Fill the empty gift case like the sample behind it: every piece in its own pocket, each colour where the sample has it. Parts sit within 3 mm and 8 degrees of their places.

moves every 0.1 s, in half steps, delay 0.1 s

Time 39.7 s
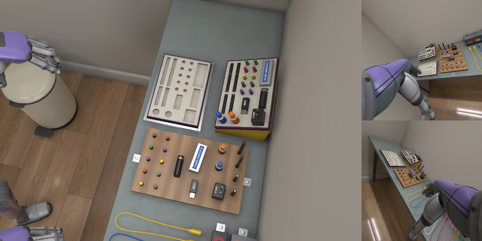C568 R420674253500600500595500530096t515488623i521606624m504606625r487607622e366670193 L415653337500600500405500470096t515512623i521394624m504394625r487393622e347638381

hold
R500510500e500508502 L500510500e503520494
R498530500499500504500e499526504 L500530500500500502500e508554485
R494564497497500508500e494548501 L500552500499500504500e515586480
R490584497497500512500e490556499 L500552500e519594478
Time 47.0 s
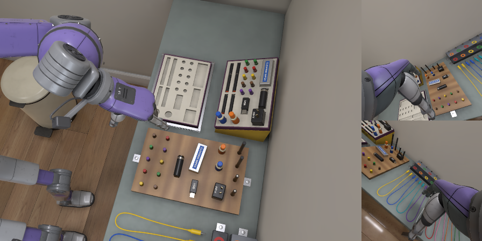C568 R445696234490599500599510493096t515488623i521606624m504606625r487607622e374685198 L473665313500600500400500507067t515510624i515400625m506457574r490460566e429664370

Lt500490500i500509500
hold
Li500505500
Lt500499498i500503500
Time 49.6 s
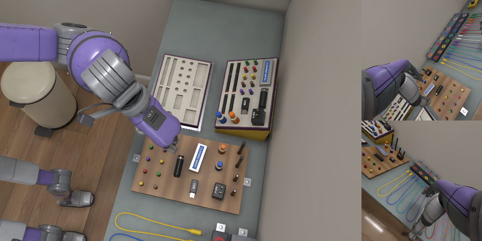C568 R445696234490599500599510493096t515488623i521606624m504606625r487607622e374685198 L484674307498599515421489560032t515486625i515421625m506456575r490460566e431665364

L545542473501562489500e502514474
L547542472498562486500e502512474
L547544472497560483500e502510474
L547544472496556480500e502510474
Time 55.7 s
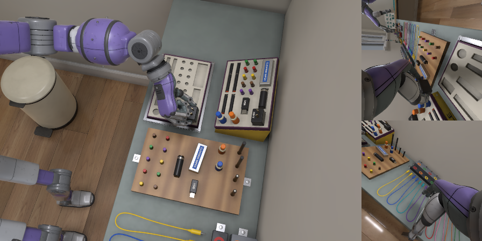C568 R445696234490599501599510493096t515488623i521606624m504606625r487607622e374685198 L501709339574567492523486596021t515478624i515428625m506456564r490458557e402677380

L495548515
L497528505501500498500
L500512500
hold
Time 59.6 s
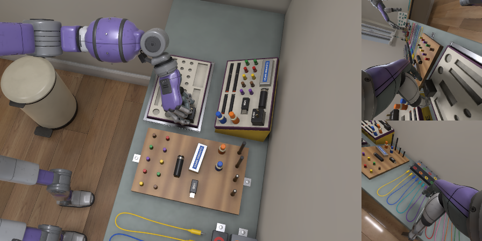C568 R445696234490599500599510493096t515488623i521606624m504606625r487607622e374685198 L500718344560579488517502599033t515487624i515420625m506457570r490460563e406677378

L507472477501468516500m500499503
L507476472501464516500
L506480470501464516500r500500501
L508484466498464517500
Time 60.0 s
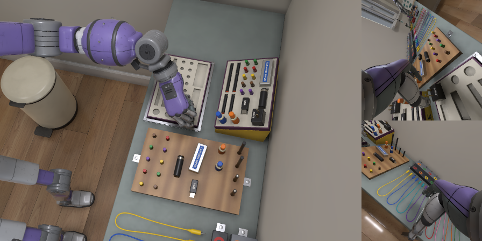C568 R445696234490599500599510493096t515488623i521606624m504606625r487607622e374685198 L501713340552585502494501600034t515487624i515420625m506456574r490460565e406676378

L508486466496464518500
L508490466496464518500
L508492466496464516500
L509494464495464515500
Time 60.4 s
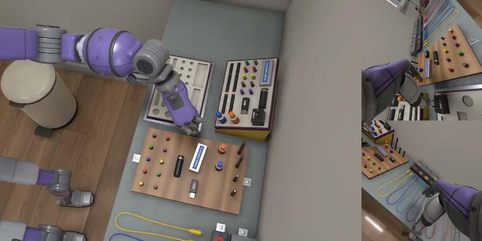C568 R445696234490599500599510493096t515488623i521606624m504606625r487607622e374685198 L502711334539591512468501595034t515487624i515420625m506456574r490460566e409678374

L508494466493464514500
L508496466492464516500
L510498467492464516500
L510502467491464513500
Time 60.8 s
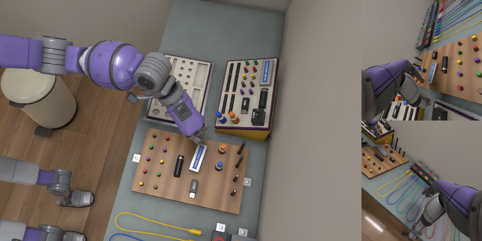C568 R445696234490599500599510493096t515488623i521606624m504606625r487607622e374685198 L504710327525595516445501584034t515487624i515420625m506456574r490460566e413680367

L507504468489464513500
L507504468489464513500
L509504469488464512500
L509508469488464512500
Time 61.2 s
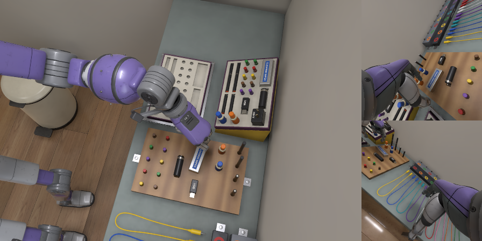C568 R445696234490599500599510493096t515488623i521606624m504606625r487607622e374685198 L505711320512598513426500567034t515487624i515420625m506456574r490460566e416682358

L507512472486464511500
L507516472487464509500
L505522476487466509500
L505528480488472505500e497504483
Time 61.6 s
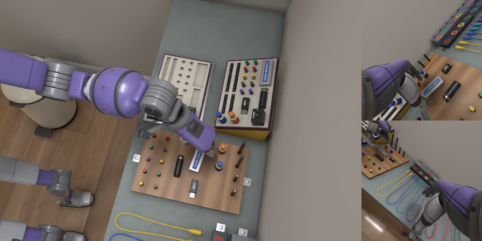C568 R445696234490599500599510493096t515488623i521606624m504606625r487607622e374685198 L506714314503600505411500546034t515487624i515420625m506456574r490460566e417683350

L504532487491478505500e496504494
L501528494495488502500
L499522497
L500510500
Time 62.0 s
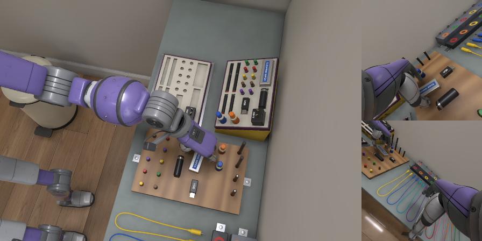C568 R445696234490599500599510493096t515488623i521606624m504606625r487607622e374685198 L507720312499600500406500534034t515487624i515420625m506456574r490460566e417684347

hold
hold
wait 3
L501512498500502500500t500497500i500503500
L501520498503504499500t500491500i500508500
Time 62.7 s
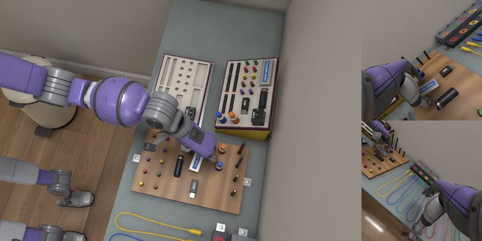C568 R445696234490599500599510493096t515488623i521606624m504606625r487607622e374685198 L507720312500600500406500535034t515487624i515420625m506456574r490460566e416685347

L501518498t500488500i500512500
Lt500489500i500512500
Lt500499500i500501500
Lt501496499i501505499m500500499r500500499
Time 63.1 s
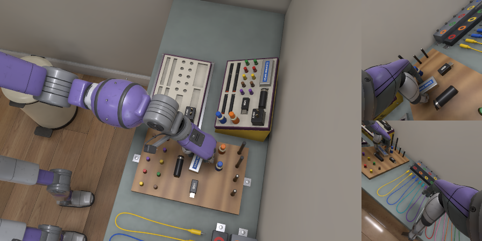C568 R445696234490599500599510493096t515488623i521606624m504606625r487607622e374685198 L507723311500600501407500536018t515477624i515430625m506456574r490460566e416685347

Lt501490498i502510498m500500497r500500497
L500498500t501485496i502515496
L500490500t501487497m500500497r500500497
L501478503t501487497i501513497m500500497r500500497
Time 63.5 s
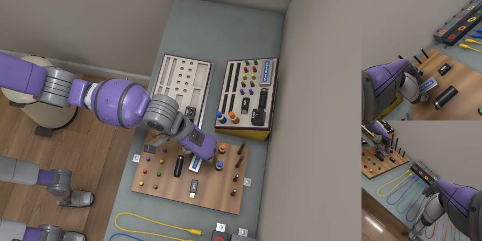C568 R445696234490599500599510493096t515488623i521606624m504606625r487607622e374685198 L507723311500600501407500536014t515474624i516434625m507456571r490460563e416685347

L501456521499498497500m500500497
L503440544500496496500m500500497r500500497
L504442573499494493500m500500497r500499497
L504454596500494491500
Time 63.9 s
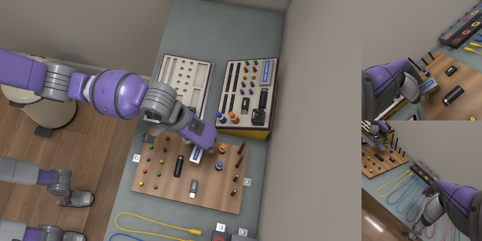C568 R445696234490599501599510493096t515488623i521606624m504606625r487607622e374685198 L507714317502600501406502534014t515474624i515434625m507456568r490460560e416684350

L505468612500494491500m500500497r500499497
L505478616500494491500
L507488617500494491500
L506496614502494492500m500499498r500499499
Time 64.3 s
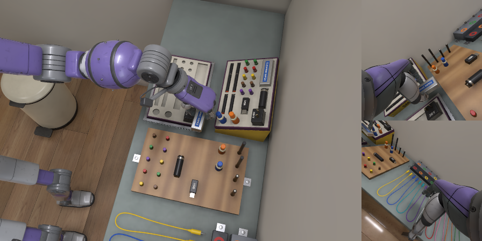C568 R445696234490599501599510493096t515488623i521606624m504606625r487607622e374685198 L508707339509600501405508530014t515474624i515434625m507456565r490459557e413682362

L506502619503492490500
L506510614501492489500
L505522616500492491500
L505530607502494492500
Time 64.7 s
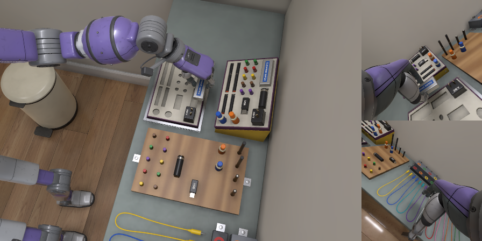C568 R445696234490599501599510493096t515488623i521606624m504606625r487607622e374685198 L509709364516599502404515526014t515474624i515434625m507455563r490458556e408680372

L503542584502496492500
L503550557501496494500
L501544530
L502526510
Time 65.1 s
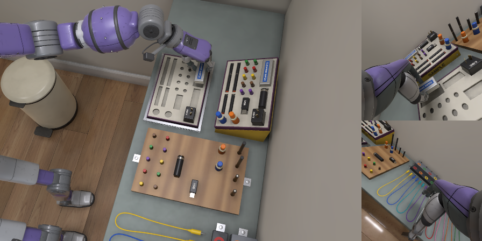C568 R445696234490599500599510493096t515488623i521606624m504606625r487607622e374685198 L510716378520598503405519523014t515474624i515434625m507455563r490458556e405678377

L500510500
hold
hold
hold
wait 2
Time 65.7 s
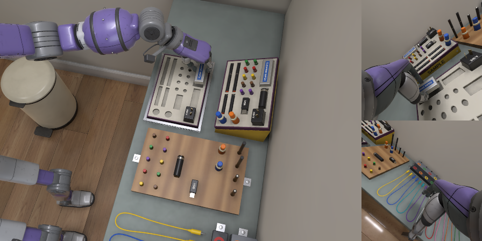C568 R445696234490599500599510493096t515488623i521606624m504606625r487607622e374685198 L510719380520598503404519523014t515474624i515434625m507455563r490458556e405678377

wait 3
L498508499501500498500
L495516497
L491516496
L491506496499502502500
L498504495503500513500
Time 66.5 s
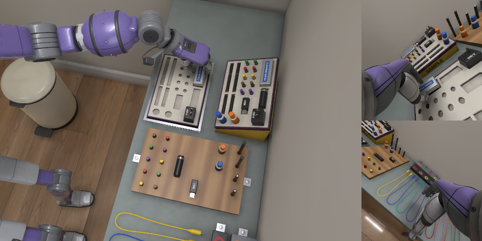C568 R445696234490599500599510493096t515488623i521606624m504606625r487607622e374685198 L509722379521598504405519523014t515474624i515434625m507455563r490458556e403679376

L504504496505498525500
L511506496504498529500
L509504500497500523500
L507504504490500515500
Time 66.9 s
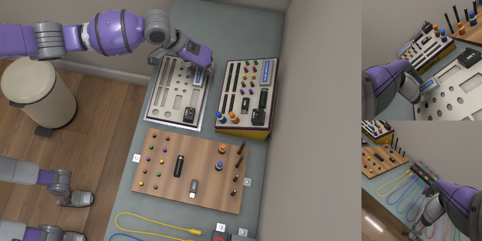C568 R445696234490599500599510493096t515488623i521606624m504606625r487607622e374685198 L509723378507600506403506523014t515474624i515434625m507455563r490458556e409677376

L504502506488500507500
L503502504490500502500
hold
L500498500
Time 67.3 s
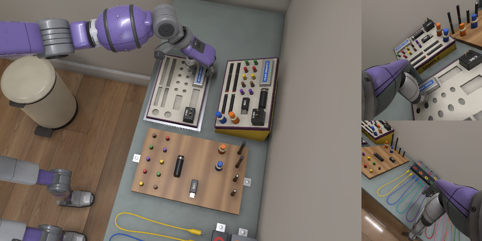C568 R445696234490599500599510493096t515488623i521606624m504606625r487607622e374685198 L510723379501600499403501523014t515474624i515434625m507455563r490458556e414674375

hold
hold
hold
L500500500497500501500t500493499i501507499
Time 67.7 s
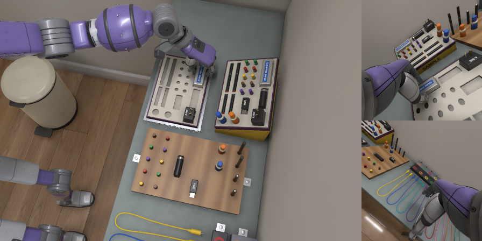C568 R445696234490599500599510493096t515488623i521606624m504606625r487607622e374685198 L510723379501600498403501523014t515474624i515434625m507455563r490458556e414674375

Lt499500500i500501500
L500500500497500501500t500501500i500499500
Lt500502500i500498500
Li500498500
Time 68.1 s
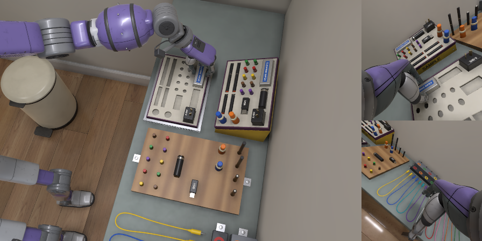C568 R445696234490599500599510493096t515488623i521606624m504606625r487607622e374685198 L510723379500600497403501523016t514476624i515433626m507455563r490458556e414674375

L500498500t500503500i500497500
L500488500502500501500t500505500i500494500m500501504r500501504
L500476496504500500500m500502507r500502506
L497458479t501503500m500501509r500502508
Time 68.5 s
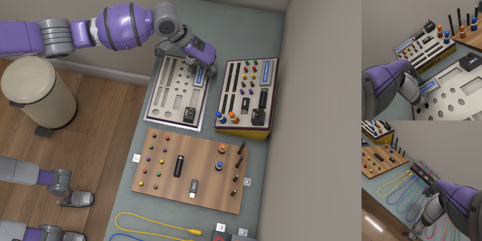C568 R445696234490599500599510493096t515488623i521606624m504606625r487607622e374685198 L510722379500600497403501523022t514479624i515428626m507456565r490458558e414673375

L495448455
L495450428m500499504r500500504e495514482
L493462405m499500502
L492472394500498500500m499500502
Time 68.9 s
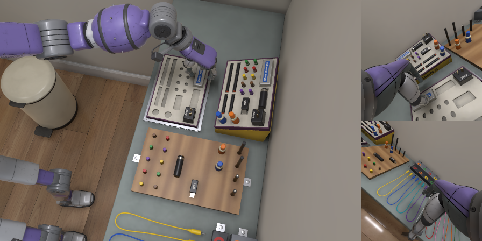C568 R445696234490599500599510493096t515488623i521606624m504606625r487607622e374685198 L509712368501600499403501523025t515481624i515426626m507456573r490460565e413675375

L490480390r500500501
L490486390502500501500m500500501
L492490391
L492494391
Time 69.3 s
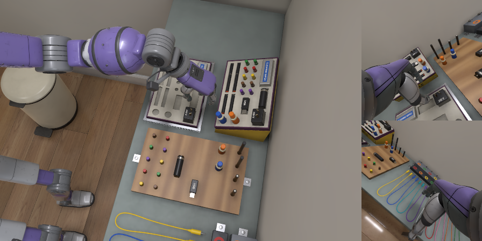C568 R445696234490599500599510493096t515488623i521606624m504606625r487607622e374685198 L507708346500600500402500522025t515481624i515425626m506457574r490460566e414679367

L491498388
L491502388
L492504391
L492510391500498500500
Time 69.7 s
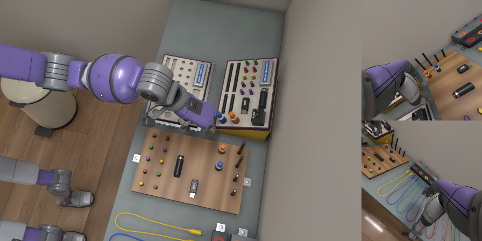C568 R445696234490599500599510493096t515488623i521606624m504606625r487607622e374685198 L506708326500600500402500522025t515481624i515425626m506457574r490460566e416682356

L492514391e512504444
L491522393e520494465
L492530400e526484484
L494540421502500501500e525482495
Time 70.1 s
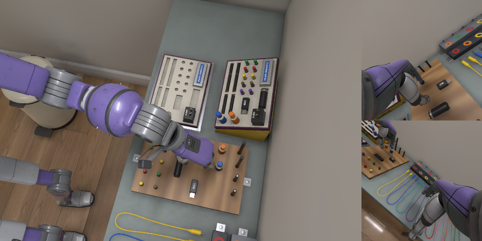C568 R445696234490599500599510493096t515488623i521606624m504606625r487607622e374685198 L504711301500600500402500521025t515481624i515425626m506457574r490460566e419683345

L495546446e521486499
L497540474e508494502
L498526490
L500510500
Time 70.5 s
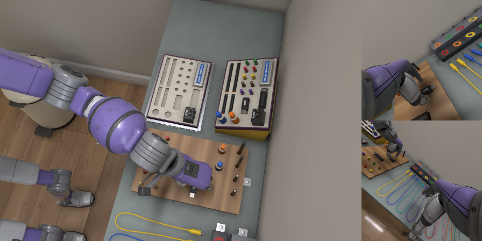C568 R445696234490599500599510493096t515488623i521606624m504606625r487607622e374685198 L504719291500600501402499521025t515481624i515425626m506457574r490460566e423680344

L500506500
hold
L500500500
hold
hold
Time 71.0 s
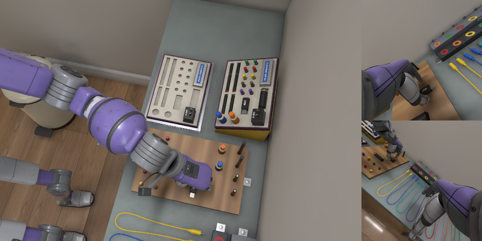C568 R445696234490599500599510493096t515488623i521606624m504606625r487607622e374685198 L504720291500600501402500521025t515481624i515425626m506457574r490460566e423680344

hold
L500512500498500499500t500495500i500507500
L498522499t500489500i500512500
Lt500488500i501514500
L498506499t500489500i500507499
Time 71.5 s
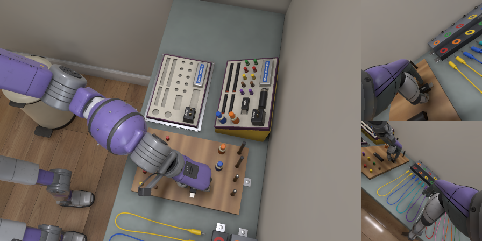C568 R445696234490599500599510493096t515488623i521606624m504606625r487607622e374685198 L504723291500600500402500521015t515475624i515433626m506457574r490460566e422681344

Lt500499500i500504499
Lt500496499i501507498m500500499r500500499
Lt501492497i502513496m500500497r500500497
Lt501487496i502514496
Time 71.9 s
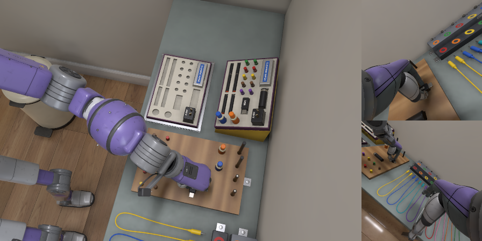C568 R445696234490599500599510493096t515488623i521606624m504606625r487607622e374685198 L503723291500600500402500521007t515470624i516440625m506457574r490460566e422681344

L502490501m500500497r500500497
L500478504t501487496m500500497r500500497
L497462523497500496500m500500497
L492452547496500494500m500500497r500500497
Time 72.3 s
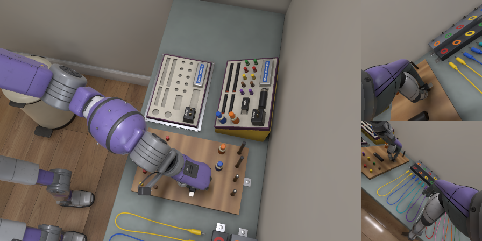C568 R445696234490599500599510493096t515488623i521606624m504606625r487607622e374685198 L504721291500600500402500521005t515469624i516441625m506457570r490460562e422681344

L486456578495500493500m500500497r500500497
L482466594493500492500
L482478605494500490500i502513495m500500497r500499497
L482486607494500490500
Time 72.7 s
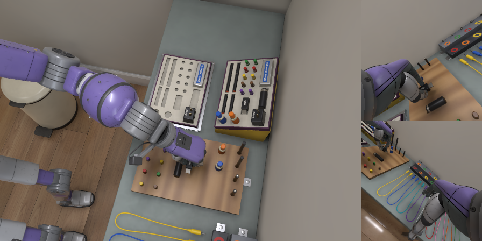C568 R445696234490599501599510493096t515488623i521606624m504606625r487607622e374685198 L501712307506600496402507521005t515469624i516441625m506456567r490460558e417681357

L481494611493500492500m500500497e446482596
L482496609493500492500i502512496m500499498r500499499
L482502609494500490500
L481508607492500489500
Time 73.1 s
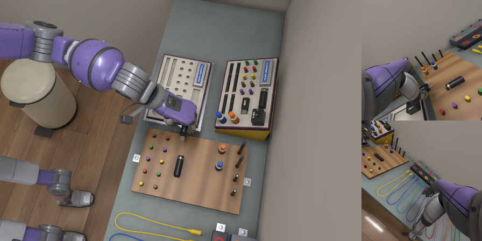C568 R445696234490599501599510493096t515488623i521606624m504606625r487607622e374685198 L497711327512599492403514520005t515469624i516441625m506456564r490458557e405678376

L482514609492500489500
L482522607493500492500
L487534585495500493500
L490540560496498494500
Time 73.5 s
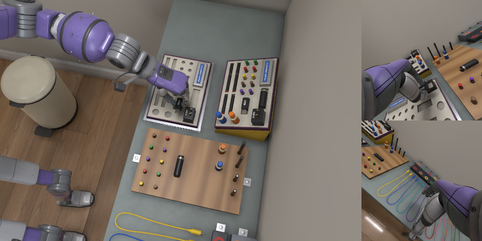C568 R445696234490599501599510493096t515488623i521606624m504606625r487607622e374685198 L493713349519597486404522520006t515469624i516441625m506455564r490458556e393671391

L493536532
L496524512
hold
L501504498
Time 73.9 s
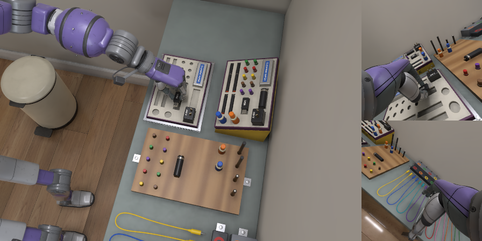C568 R445696234490599500599510493096t515488623i521606624m504606625r487607622e374685198 L492720357522596485405525518006t515469624i516441625m506455564r490458556e389669393

hold
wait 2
L501510498496498503500
L501518498494498504500
L499516502496498504500
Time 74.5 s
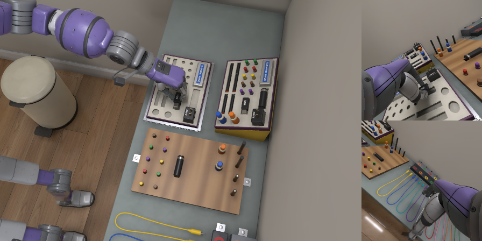C568 R445696234490599500599510493096t515488623i521606624m504606625r487607622e374685198 L492721357522596484405524518006t515469624i516441625m506455564r490458556e389670393

L497506505498500504500
L500502504502500514500
L506504501507502526500
L510506498514504531500
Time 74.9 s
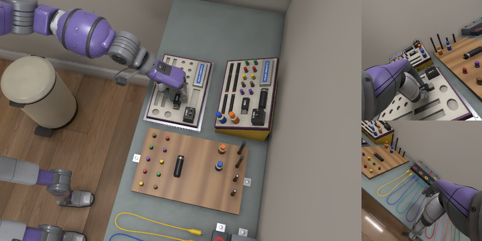C568 R445696234490599500599510493096t515488623i521606624m504606625r487607622e374685198 L492723357517597483403520517006t515469624i516441625m506455564r490458556e390669393

L511506496519504529500
L505502494521502517500
L503500495519500503500
L500500496513500497500
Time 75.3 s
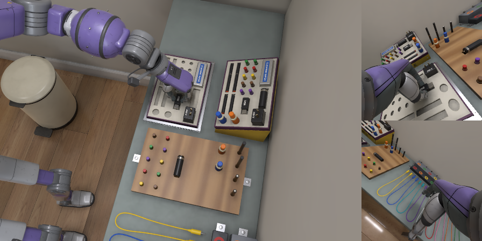C568 R445696234490599500599510493096t515488623i521606624m504606625r487607622e374685198 L493724357499600492402500520006t515469624i516441625m506455564r490458556e400668390

hold
hold
hold
hold
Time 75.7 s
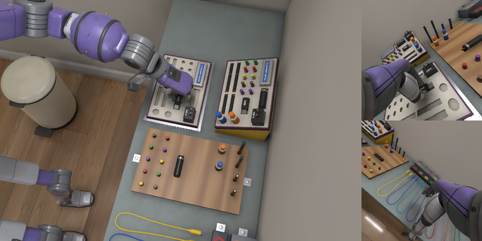C568 R445696234490599500599510493096t515488623i521606624m504606625r487607622e374685198 L493724356499600499402500520006t515469624i516441625m506455564r490458556e400669390

hold
hold
L498502499
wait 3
L499502502499500502500t501494498i501506498
L501502503496500503500t500499500i500501500
Lt500501500i500499500
